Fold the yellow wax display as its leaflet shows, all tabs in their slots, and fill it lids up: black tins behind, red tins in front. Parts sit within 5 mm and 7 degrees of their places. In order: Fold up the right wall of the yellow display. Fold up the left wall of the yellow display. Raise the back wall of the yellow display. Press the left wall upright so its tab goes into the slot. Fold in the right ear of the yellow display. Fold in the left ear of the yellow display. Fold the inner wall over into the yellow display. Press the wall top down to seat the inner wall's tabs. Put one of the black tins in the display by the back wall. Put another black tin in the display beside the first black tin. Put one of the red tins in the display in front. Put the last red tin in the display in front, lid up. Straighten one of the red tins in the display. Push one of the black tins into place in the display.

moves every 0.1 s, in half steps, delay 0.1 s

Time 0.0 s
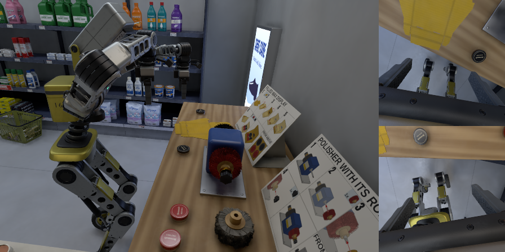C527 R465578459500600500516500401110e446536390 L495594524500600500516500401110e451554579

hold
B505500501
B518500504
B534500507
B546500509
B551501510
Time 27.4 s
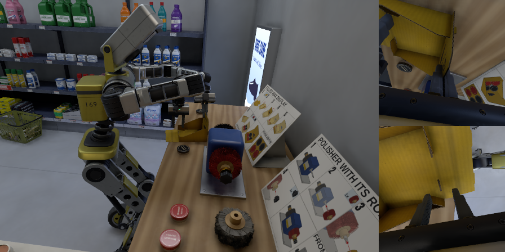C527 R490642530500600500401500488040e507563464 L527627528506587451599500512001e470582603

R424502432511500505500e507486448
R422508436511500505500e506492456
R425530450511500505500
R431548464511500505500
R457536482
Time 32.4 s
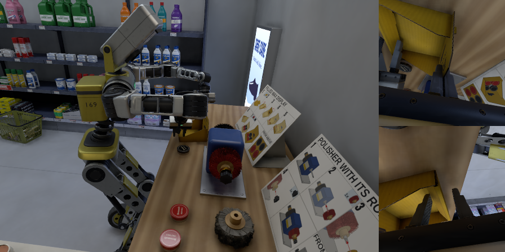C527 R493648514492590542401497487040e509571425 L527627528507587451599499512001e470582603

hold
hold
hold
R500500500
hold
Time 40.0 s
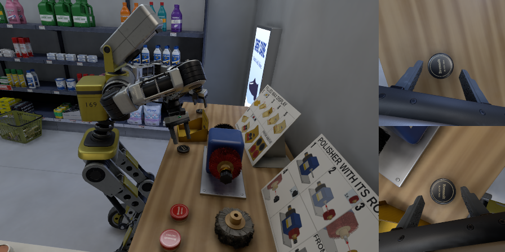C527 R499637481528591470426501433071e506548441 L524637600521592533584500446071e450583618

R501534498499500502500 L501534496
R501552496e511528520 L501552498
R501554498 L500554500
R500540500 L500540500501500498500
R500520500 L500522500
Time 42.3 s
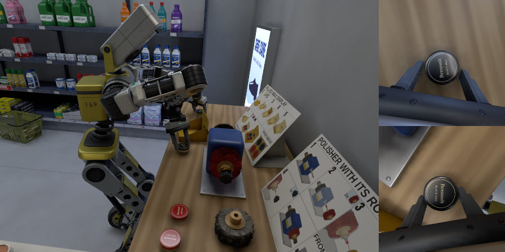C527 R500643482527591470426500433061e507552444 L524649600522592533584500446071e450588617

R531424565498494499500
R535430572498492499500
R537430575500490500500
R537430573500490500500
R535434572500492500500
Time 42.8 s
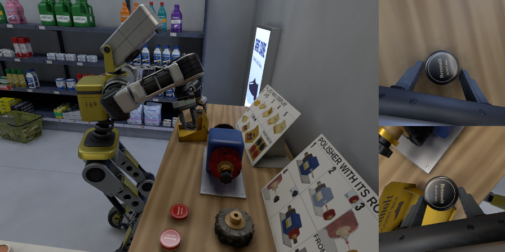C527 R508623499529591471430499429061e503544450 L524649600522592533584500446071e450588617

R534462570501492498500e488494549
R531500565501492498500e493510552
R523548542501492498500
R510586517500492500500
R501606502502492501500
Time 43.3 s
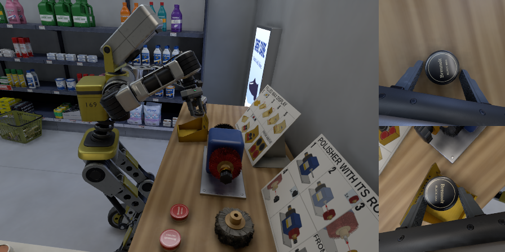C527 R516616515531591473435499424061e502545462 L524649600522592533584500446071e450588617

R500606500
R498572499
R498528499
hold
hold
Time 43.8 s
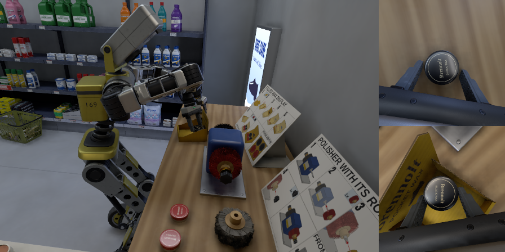C527 R516639516532591475438500421061e505556466 L524649600522592533584500446071e450588617

R505506497500498500500
R509512496
R510514494
R509514496501498498500
R505526497
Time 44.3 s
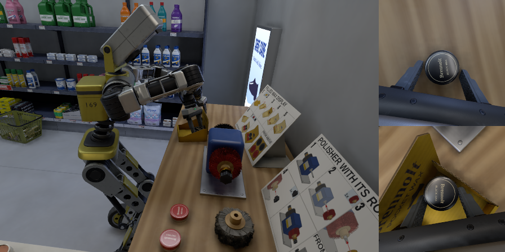C527 R518641516532592475439500421061e506557466 L524649600522592533584500446071e450588617

R500536500
R500534500
R500524500
hold
hold
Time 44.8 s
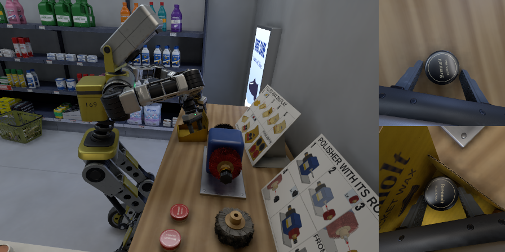C527 R519648515533591476439500420061e506562467 L524649600522592533584500446071e450588617

hold
R500500500500500500510 L500500500500500500497
R500500500498500499503 L500500500500500500496
hold
L500500500500500500497
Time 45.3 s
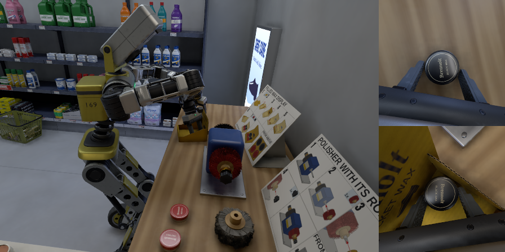C527 R519649515533591475440500420061e506562467 L524649600522592533584500446067e450588617

hold
L500500500500500500497
hold
L500500500500500500497
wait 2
R500486500 L500492500500500500496
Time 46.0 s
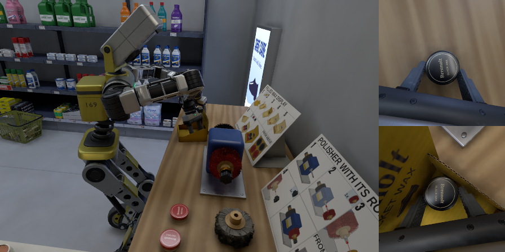C527 R519649515533591475439500420064e506562467 L524649600522592533584500446061e450588617

R500462500 L500480500500500500508
R501434498 L493458490
R499412496e490444478 L481434472e498470508
R496412476501500502500e489440459 L467424455
R489434443 L457432440
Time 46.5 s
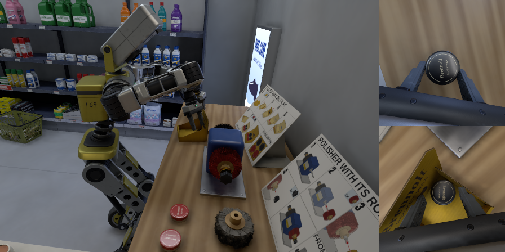C527 R519633515533591475440500420064e505554464 L521638596522592533584499445061e450584618

R487464415503500505500 L453440432
R487488401504498507500 L452440428
R484504396504498507500 L450442428
R485510394504500507500 L452444428e525462484
R484510396506500508500 L460448422e537440471
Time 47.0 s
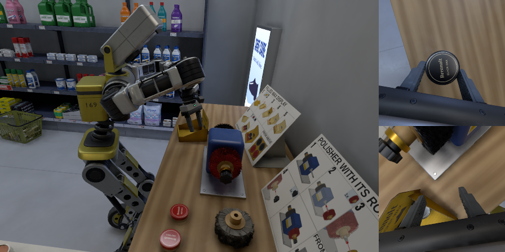C527 R515627493529593479441500419064e504546439 L510623579522592533584499445061e452578617

R485508394504498507500 L473456413e547426457
R485508394504498507500 L491470406e556422441
R484508396504498509500 L513484402e565436425
R483508398504498509500e438544376 L530494402e571464418
R484508396504498507500e425566375 L536500402e563472412
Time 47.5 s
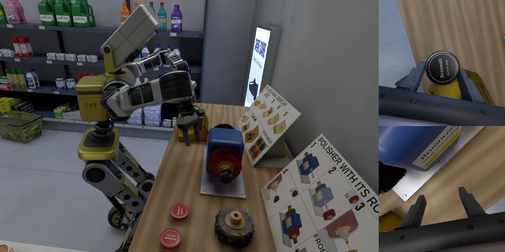C527 R511629464522596484442500418064e495549406 L505613556522592533584500446061e465560604

R482508395504500507500e409584381 L536506404e553470409
R482508395504500507500e394588397 L533518407
R484508396504498507500e384590417 L527544427500498500500
R484508396504498507500 L516574457
R485506394504500509500 L507594481
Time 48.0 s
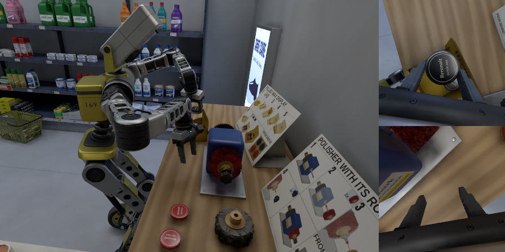C527 R506631434515598490444500417064e469571376 L514620530521592534585501447061e480557581

R485506394504500507500 L502602494
R485508394504498507500 L500580500
R485508394504498509500e411556498 L499538502
R485506394504500509500e430544505
R485506394504500507500e440532508
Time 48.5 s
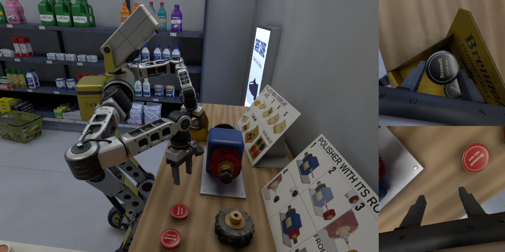C527 R502633405508600495445500416064e439590370 L515639529521592534585500447061e484568577

R485508394504498507500e448510506
R485508394504498507500e463496504 L500500500
R486508394502500507500e471482500
R486506394501500504500
R486508394
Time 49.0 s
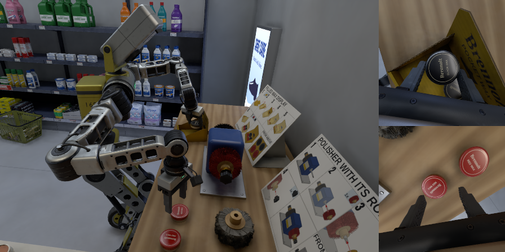C527 R497636377501600500446500416064e426592371 L515639529521592533584500447061e484568577

R486514396499500502500
R491514421e500500500
R498506462
hold
hold
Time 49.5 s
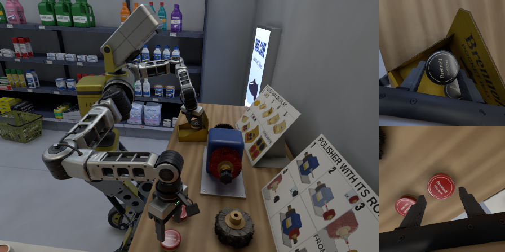C527 R494638358500600500447500415064e424591372 L515638529521592533584500446061e484568577

hold
hold
R502526499500500500507 L501506502500502500500
R505550497 L504512507498504499500
R505556497 L506516510498506499500
R502546501e502506501 L506516508
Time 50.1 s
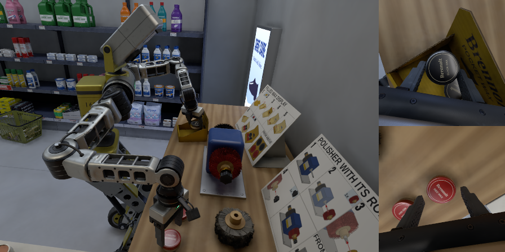C527 R495642358500600500447500415071e424591371 L515639529521592533584500446061e484569578

R500526500 L503526503500502500500
L502534501
L500532500
L500524500
hold
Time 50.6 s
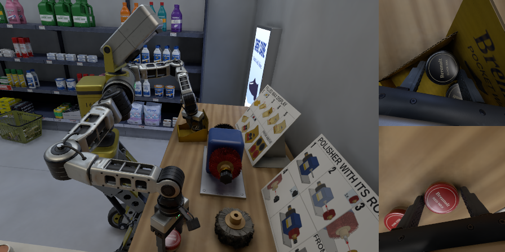C527 R495650358500600500447500415071e424592372 L516647531522592532583500444061e484573579

hold
L500500500
hold
R500500500500500500497 L500500500500500500510
R500500500500500500496 L500500500500500500503
L500500500500500500497
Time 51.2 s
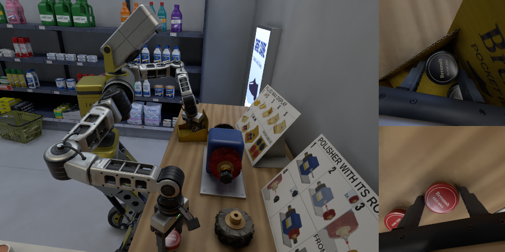C527 R495650358500600500447500415068e424592372 L516648531522592532583500443071e484574578

R500500500500500500497
hold
R500500500500500500497 L500500500500500500497
hold
R500500500500500500497
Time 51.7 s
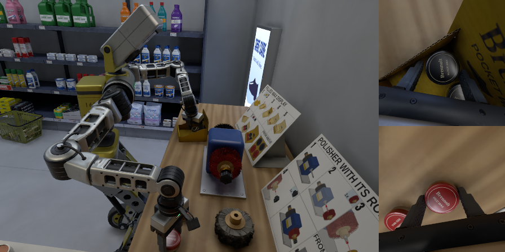C527 R495650358500600500447500415061e424592372 L516648531522592532582500443065e484574578

R500498500 L500496500
R500488500 L500476500
R500472506500500500496 L499450502
R501456532500500500508 L500422500500504500500
R503448561e498504501 L500404500499508502500
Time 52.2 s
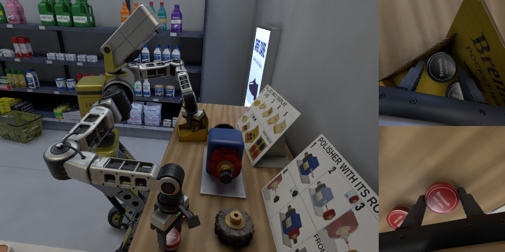C527 R495647358500600500447500415061e424591372 L516643531522592532583500444065e484571579

R504458587 L500396500496514505500
R506474602 L501396502496520507500
R507484608502502501500e518498497 L503400511496524507500
R507486608e524496494 L505410526496524507500
R507484608502502501500e535492493 L509436555496524507500
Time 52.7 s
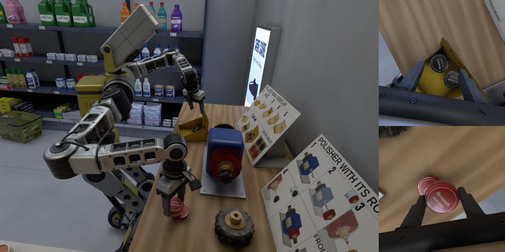C527 R496638378500600499447499416061e425591371 L516619531523594527575501433065e479557585

R507484608e545490494 L516466584496524507500
R507484608500502500500 L518488599495524509500
R507486608 L520500599495524509500
R507486608502502501500 L520502599496524507500
R507486608 L519500601496524505500
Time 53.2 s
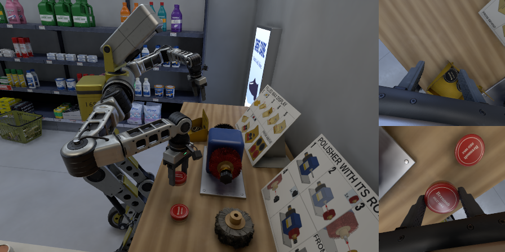C527 R498633410500600499445499417061e439586370 L520607553521597516555502417065e466558602

R507484608502502499500 L519500601497518503500
R507484608 L517500594499510504500
R507484608502502501500 L510500559
R507486608e612444553 L505500520500502500500
R509486609502502501500e610444567 Le498496499
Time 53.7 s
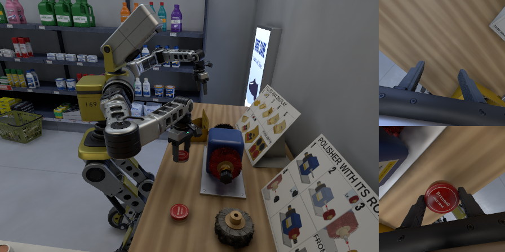C527 R499629439500600499443500418061e466574375 L524607577519598511544502410065e456562613

R509484609e602448579
R507484608502502501500
R509484609
R509484609502502499500
R509484609
